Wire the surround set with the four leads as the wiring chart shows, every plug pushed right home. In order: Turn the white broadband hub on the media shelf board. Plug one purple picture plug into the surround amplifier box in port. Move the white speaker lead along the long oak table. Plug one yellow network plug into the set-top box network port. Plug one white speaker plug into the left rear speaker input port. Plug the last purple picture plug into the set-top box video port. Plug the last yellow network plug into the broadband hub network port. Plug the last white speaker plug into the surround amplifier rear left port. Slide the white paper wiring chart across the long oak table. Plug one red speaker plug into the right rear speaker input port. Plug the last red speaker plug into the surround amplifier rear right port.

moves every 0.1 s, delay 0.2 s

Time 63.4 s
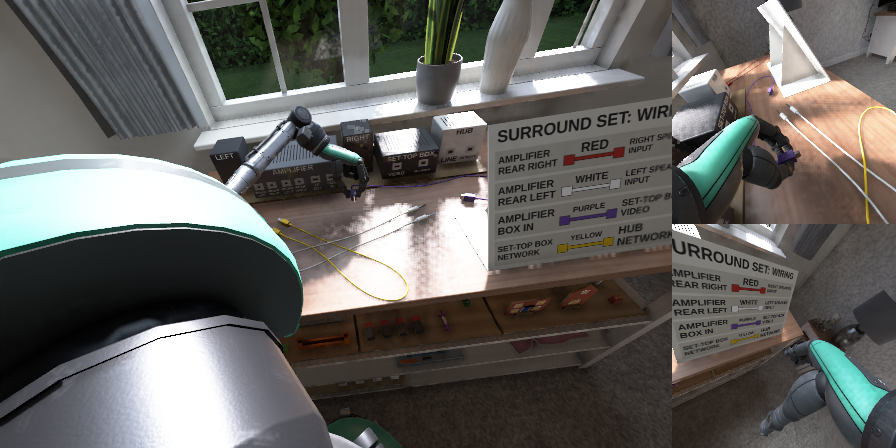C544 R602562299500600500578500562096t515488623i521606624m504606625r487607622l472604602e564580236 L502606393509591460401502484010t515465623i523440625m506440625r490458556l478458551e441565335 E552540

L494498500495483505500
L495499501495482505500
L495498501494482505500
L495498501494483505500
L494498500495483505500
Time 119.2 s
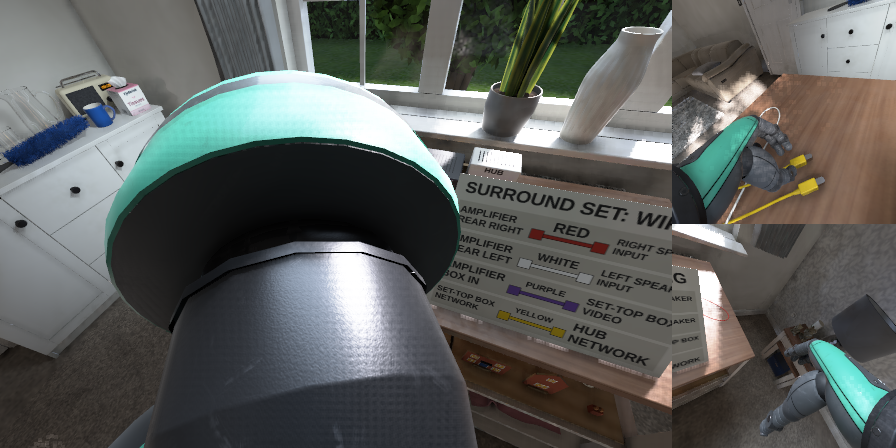C546 R629562246500600500599500517096t515488623i521606624m504606625r487607622l472604602e561578209 L457635422480594526587505549022t515472625i524435625m506435625r490460566l478461560e464568345 E580546

L499509500
L500508500
L500506500
hold
hold
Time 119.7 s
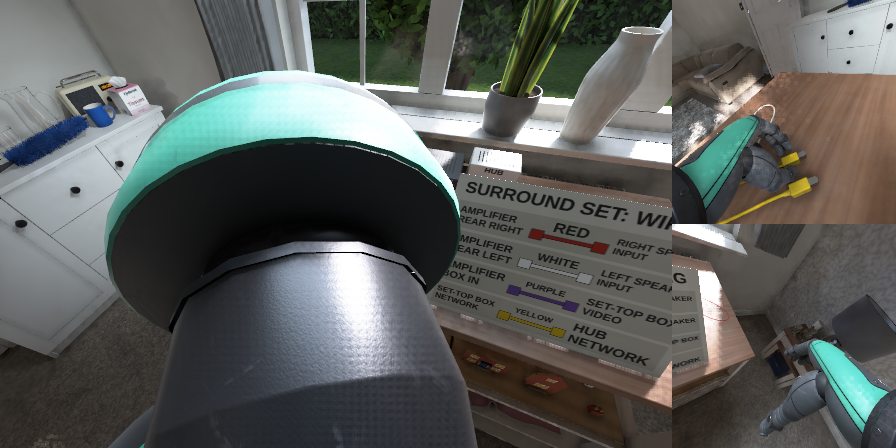C546 R629562246500600500599500517096t515488623i521606624m504606625r487607622l472604602e561578209 L456641423478594525587507549022t515472624i524435625m506435625r490460566l478461560e469569347 E580546

hold
L500503500
L500504500
L499506499
hold
L499507499t499502500m500500501
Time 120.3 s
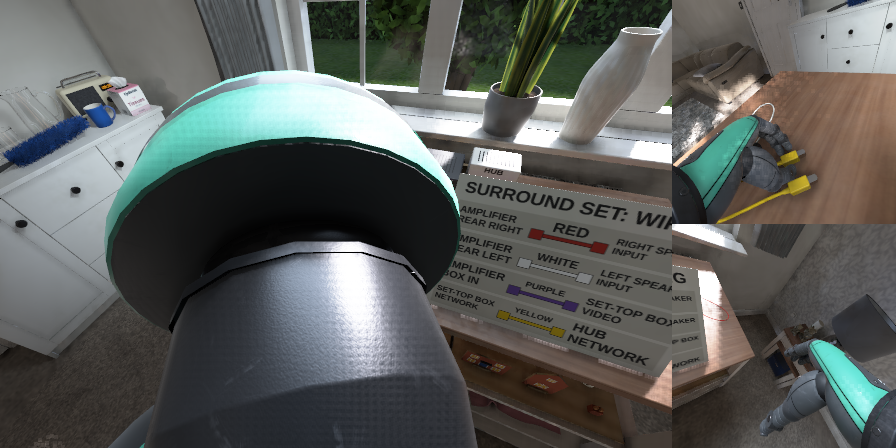C546 R629562246500600501599500517096t515488623i521606624m504606625r487607622l472604602e561578210 L457641423478594525587507548021t515471624i524435625m506434625r490460566l478461560e469569347 E580546

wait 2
Lt499501500i500499500
L499506500t500495499i500501500m500502500r500500499l501500499
L500504500t500489498i499504499m499504499r500500497l501500497
L501501501t501484495i499507498m499507497
Lt501487496i499506498m499507498r500500497l501500497
Li499506499r500500497l501500497
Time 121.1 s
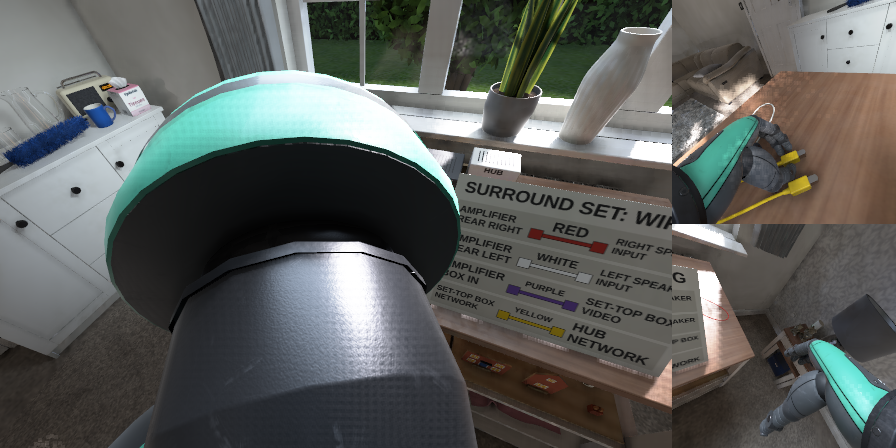C546 R629562246500600501599500517096t515488623i521606624m504606625r487607622l472604602e561578210 L456641423478594525587508548013t516464623i523437624m506436624r490460564l479461558e469569347 E580546

Lt500494498i500505499m500504499r500500497
Lt500492498m500505499r500500497l500500498
Lt500494498i500504499m500503499r500500497l500500498
Lt500495499m500503500l500500498
Lt500493498m500504499r500499498l500499498
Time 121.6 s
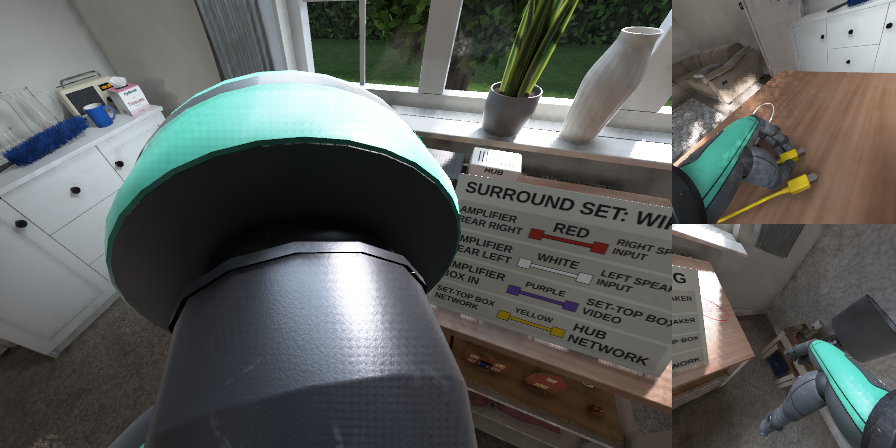C546 R629562246500600501599500517096t515488623i521606624m504606625r487607622l472604602e561578210 L457641423478594525587507548010t516463622i524438624m506438624r490460560l479461554e470569347 E580546

Lt501491497i499505499m500505499
Lt501489496i499506498m500506498r500499498l500499499
Lr499499499l500499499
L500497500t501488496r499499499
L500490500r499499499l500499499
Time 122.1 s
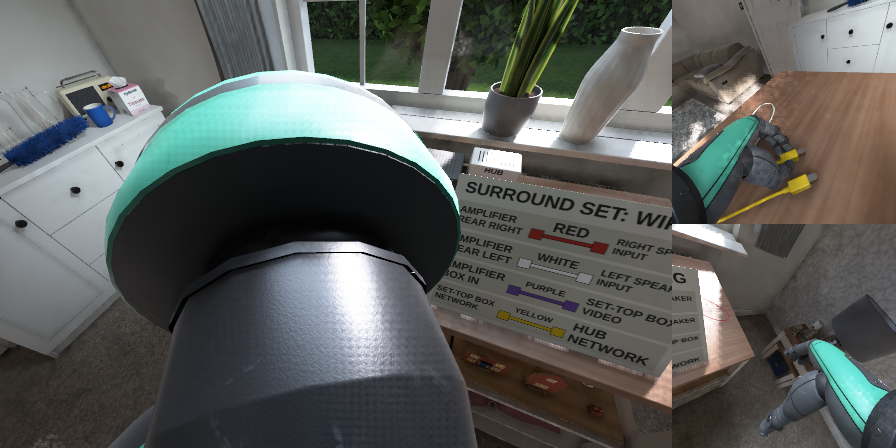C546 R629562246500600501599500517096t515488623i521606624m504606625r487607622l472604602e561578210 L457641423478594525587507549009t516463623i523439624m506438624r490459557l479460552e469569347 E580546

L500480500t501491497i499505499m499505499r500498499
L500470500t500494498i500504499m499504499
L500469500t500493498
L500475500t501491497i499505498m500505498
L500485500t501489496i499506498m500506498e494493501
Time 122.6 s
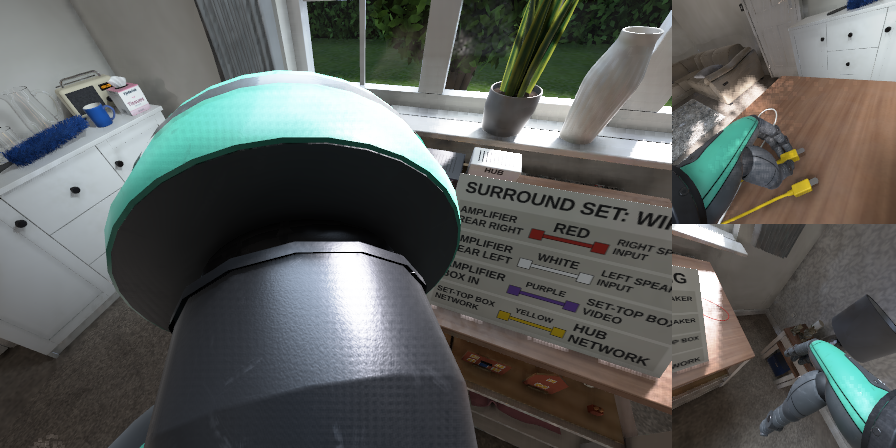C546 R629562246500600500599500517096t515488623i521606624m504606625r487607622l472604602e561578209 L457632423478594525587507548010t516464623i524439625m506439625r490457556l478458550e464566346 E580546

L500494500t501490497i499505499m500505498
Lt501493498i500503499m500503499
hold
Lt500492498i499504499m500504499
hold
